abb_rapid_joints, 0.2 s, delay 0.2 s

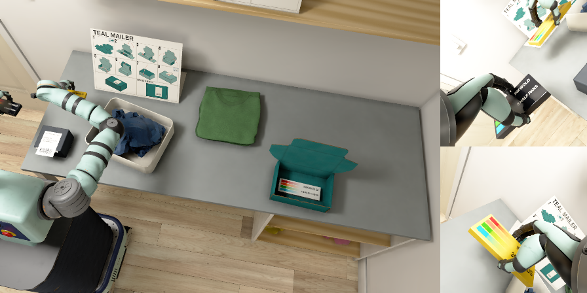R joints 81 24 -62 89 74 -105 105, 552 36 166, 1 0 -100, 100 7 1, 47, tips 13 10 104, 18 69 105, 3 69 106. L joints 44 83 -35 136 81 -86 87, 431 258 178, 0 -1 -100, -100 9 0, 51, tips 13 -8 105, 17 -71 105, 3 -71 105. Torso joints 244. Base. Camera -178 -719 1496, 43 4 -90, 20 -98 5
T_ROB_R: MoveAbsJ [81.2,24.3,-61.7,89.5,73.8,-105.3,105.5], vmax, fine, tool0;
T_ROB_R: g_MoveTo 46.5;
T_ROB_R: Set_thumb [12.8,9.7,104.3];
T_ROB_R: Set_index [17.9,68.6,105.4];
T_ROB_R: Set_middle [3.3,68.9,105.5];
T_ROB_L: MoveAbsJ [44.0,82.6,-34.6,136.0,81.2,-86.5,87.2], vmax, fine, tool0;
T_ROB_L: g_MoveTo 50.6;
T_ROB_L: Set_thumb [12.9,-7.7,104.6];
T_ROB_L: Set_index [17.4,-70.5,105.4];
T_ROB_L: Set_middle [3.3,-71.2,105.3];
Set_torso [244.0];
Set_base [0.0,0.0,0.0];

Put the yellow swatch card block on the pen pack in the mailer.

T_ROB_R: MoveAbsJ [75.0,39.7,-59.8,112.0,79.0,-109.5,109.5], vmax, fine, tool0;
T_ROB_R: g_MoveTo 31.7;
T_ROB_R: Set_thumb [13.8,31.1,100.5];
T_ROB_R: Set_index [16.8,54.0,103.2];
T_ROB_R: Set_middle [3.4,60.4,104.1];
T_ROB_L: MoveAbsJ [44.0,82.7,-34.6,135.9,81.2,-86.4,87.1], vmax, fine, tool0;
T_ROB_L: g_MoveTo 35.7;
T_ROB_L: Set_thumb [14.0,-30.7,101.5];
T_ROB_L: Set_index [17.6,-56.2,104.1];
T_ROB_L: Set_middle [3.4,-64.7,104.3];
Set_base [0.0,0.2,0.0];
